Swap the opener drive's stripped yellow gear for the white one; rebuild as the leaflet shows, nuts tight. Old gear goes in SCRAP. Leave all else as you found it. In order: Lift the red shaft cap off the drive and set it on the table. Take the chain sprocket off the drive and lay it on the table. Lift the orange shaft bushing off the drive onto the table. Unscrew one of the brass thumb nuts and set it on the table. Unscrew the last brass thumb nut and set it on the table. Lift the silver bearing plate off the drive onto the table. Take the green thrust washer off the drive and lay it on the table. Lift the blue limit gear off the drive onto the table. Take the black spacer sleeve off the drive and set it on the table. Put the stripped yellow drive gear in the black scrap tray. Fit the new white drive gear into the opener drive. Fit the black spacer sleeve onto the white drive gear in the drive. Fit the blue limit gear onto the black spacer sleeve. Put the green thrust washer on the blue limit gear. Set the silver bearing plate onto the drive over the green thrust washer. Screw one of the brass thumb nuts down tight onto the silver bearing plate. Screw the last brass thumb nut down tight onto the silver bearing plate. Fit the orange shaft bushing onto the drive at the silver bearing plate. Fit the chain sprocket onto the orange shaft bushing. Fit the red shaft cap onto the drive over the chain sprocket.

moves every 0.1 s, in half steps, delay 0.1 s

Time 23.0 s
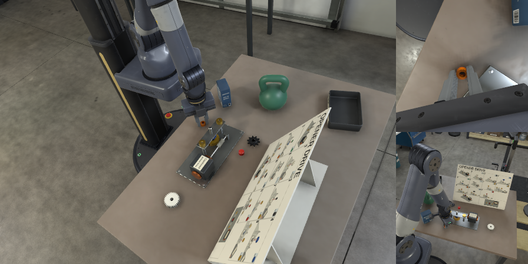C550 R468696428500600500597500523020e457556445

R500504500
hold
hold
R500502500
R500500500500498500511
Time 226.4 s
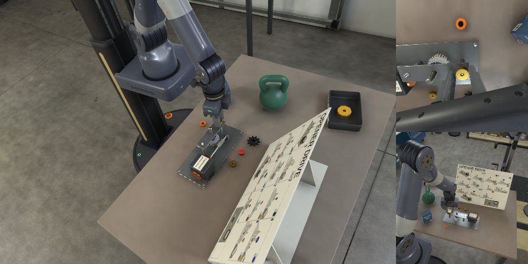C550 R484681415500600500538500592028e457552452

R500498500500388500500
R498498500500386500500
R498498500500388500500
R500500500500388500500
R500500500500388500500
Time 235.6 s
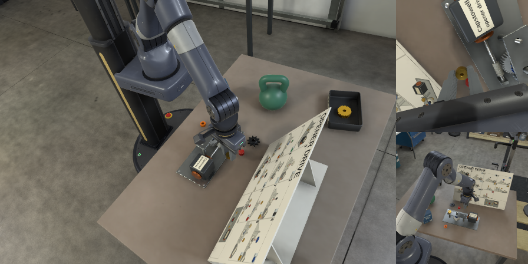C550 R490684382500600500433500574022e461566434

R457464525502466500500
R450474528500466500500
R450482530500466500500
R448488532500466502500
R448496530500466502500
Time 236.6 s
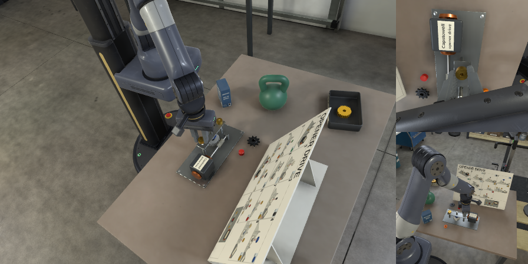C550 R469678394500600500404500527022e448554443

hold
hold
R502502500
R502504500
R500508500
R500508500500498500500
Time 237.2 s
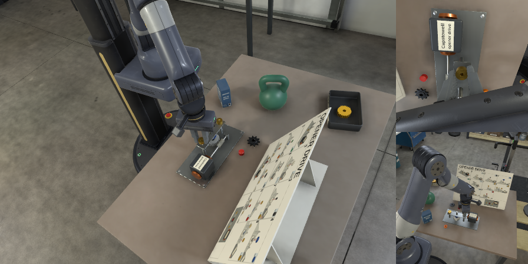C550 R469678394500600500404500527022e449555443

R500508500
R500504500
R498504500
R498504500
hold
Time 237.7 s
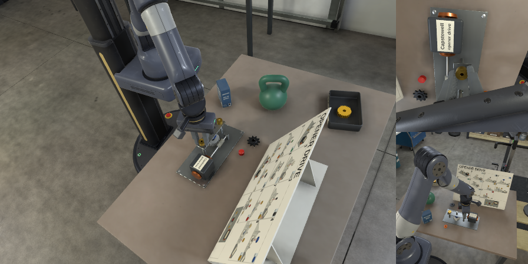C550 R469680394500600500403500526022e449556442

R500500500
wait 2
R500500500500546500500
R500500500500594500500
R500500500500612500500
R500500500500612500500
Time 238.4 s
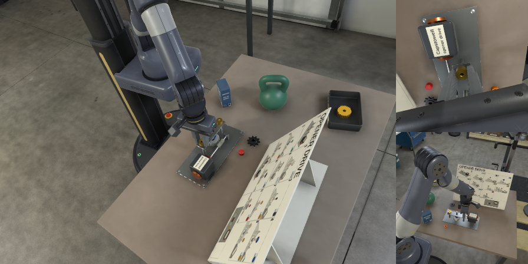C550 R469681394500600500417500556022e449556441

R498500500500612500500
R498500500500612500500
R498500502498612500500
R498500502498612500500
R498500502500610500500
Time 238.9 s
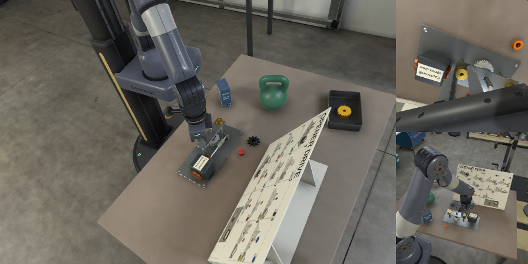C550 R469681393500600500508500600022e449556441

R498500502500612500500
R498500502498610500500
R500500502498612500500
R500500502498612500500
R500500504500612500500
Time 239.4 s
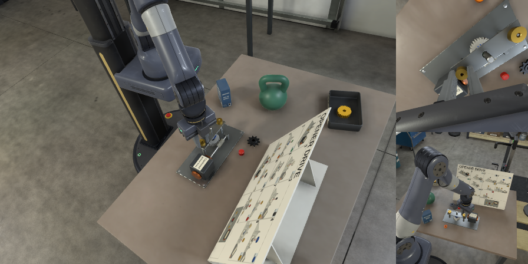C550 R469681393500600500589500545022e449556441

R500500504500610500500
R500500504498614498500
R500500504498612498500
R500500504500612500500
R502500502500610498500
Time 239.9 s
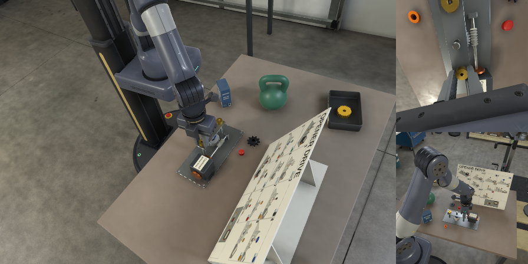C550 R469681393500600500583500445022e449556441

R502500502500610498500
R502500502500612498500
R502500502498612498500
R502500502498614498500
R502500502498612498500
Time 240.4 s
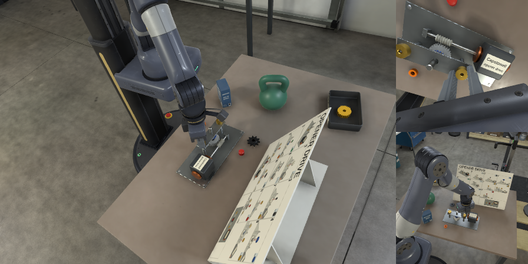C550 R469681394499600500495500400022e449556441

R502500502498612498500
R502500500498604500510
R502500500498566500507
hold
R500500502500504500500
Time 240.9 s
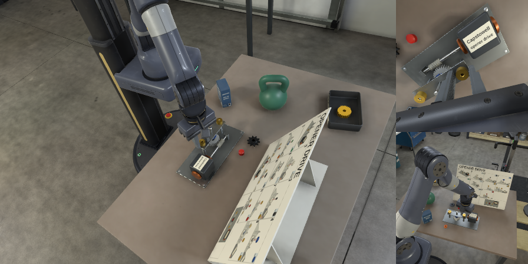C550 R469681394500600500419500442029e449556441

R498500502500492500500
R498500500500454500500
R500498500500412500500
R500498500500392500500
R500498500500388500500
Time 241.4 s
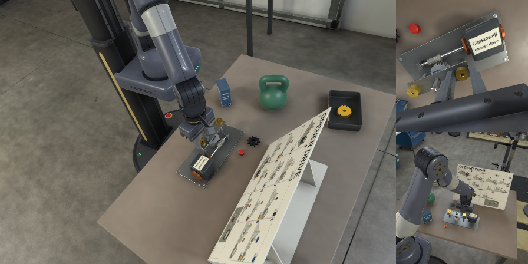C550 R469681394500600500441500420029e449556441

R498498502500390500500
R500498502500388500500
R500500500500388500500
R500500500500388500500
R498500500500388502500
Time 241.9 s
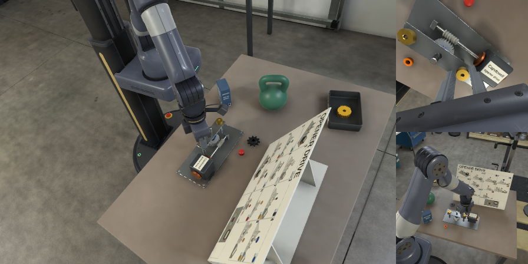C550 R469681394500600500540500408029e449556441

R500498502500388502500
R500498502502386500500
R500498500502388500500
R498500500500388500500
R500500502500390500500
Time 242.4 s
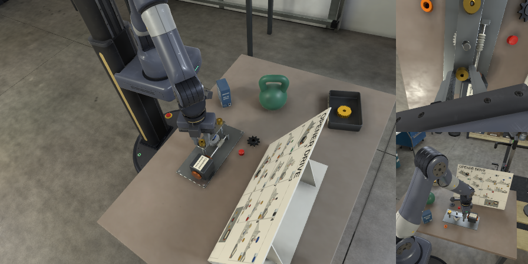C550 R469681394500600501599500489029e449556441

R500498502500388500500
R500498500500388500500
R498500500500386500500
R500500500500388502500
R500498500500386502500
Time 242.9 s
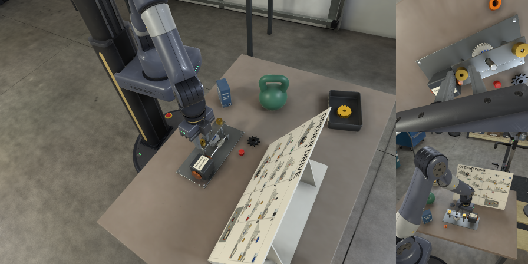C550 R469681394500600500560500580029e449556441

R500498500500388500500
R498498500500388500500
R498500502500388500500
R500500502500388500500
R500498500500388500500
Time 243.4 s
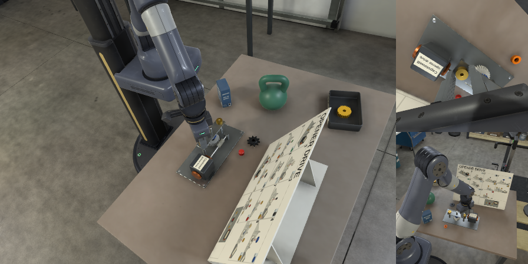C550 R469681394500600500461500592029e449556441

R500498500500388500500
R500498502500388500500
R500500502500388500500
R500500500500396500500
R498500500500436500500
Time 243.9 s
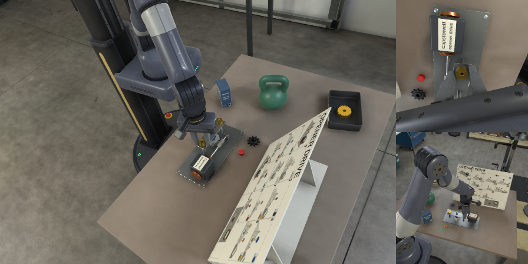C550 R469681394500600500401500512029e449556441

R498498500500476500500
hold
R500498502500500500471
R500500502
hold
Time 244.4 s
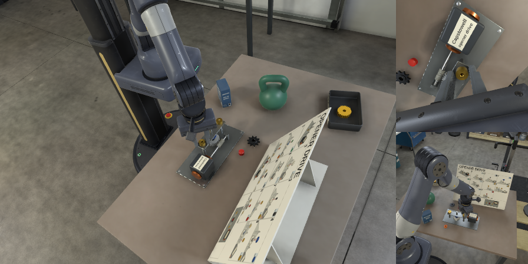C550 R469680394500600501401500483027e449556441

hold
hold
hold
R500500500498548500500
R500500500498594500500
R500500500500610500500
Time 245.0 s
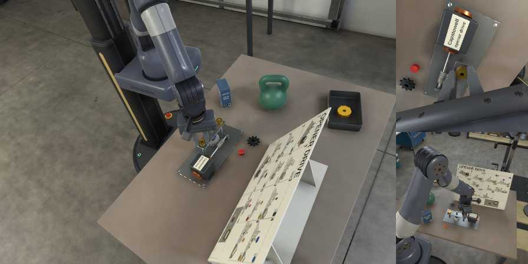C550 R469680394500600500400500507022e449556441

R500500500500610500500
R500500500498612500500
R500500500498614500500
R500500500500612500500
R498500502500612498500
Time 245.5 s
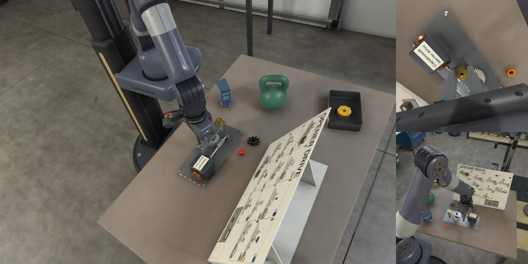C550 R469681394499600500455499589022e449556441

R498500502498612498500
R498500502498614500500
R498500502500612500500
R500500502500612500500
R500500502500612500500
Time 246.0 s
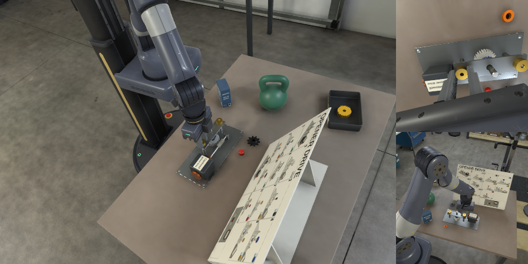C550 R469681393500600500555500584022e449556441

R500500502500612500500
R500500502500612500500
R500500502498612500500
R500500504498612500500
R500500504500610500500
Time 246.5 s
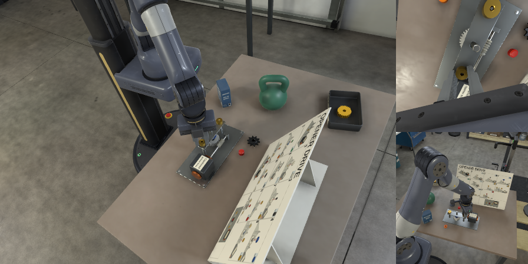C550 R469681393500600500600500495022e449556441

R500500504500614500500
R500500502500612498500
R500500502500612498500
R502500502500614498500
R502500502500614498500
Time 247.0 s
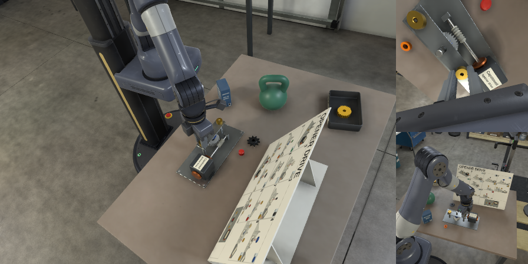C550 R469681393500600500555500417022e449556441

R502500502498612498500
R502500502498610498500
R502500502498612498500
R502500502498612500500
R502500500498606500510
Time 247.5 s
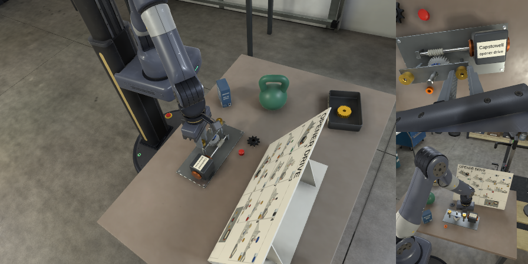C550 R469681394500600501447500415022e449556441

R502500500498568500507
hold
hold
R498498500500492500500
R498498502500454500500
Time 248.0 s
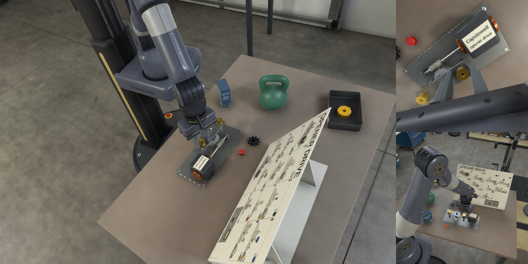C550 R470681394500600500418500443031e450556441

R498500502500412500500
R500500500500394500500
R500500500500388500500
R500498500500388500500
R500498502500388500500
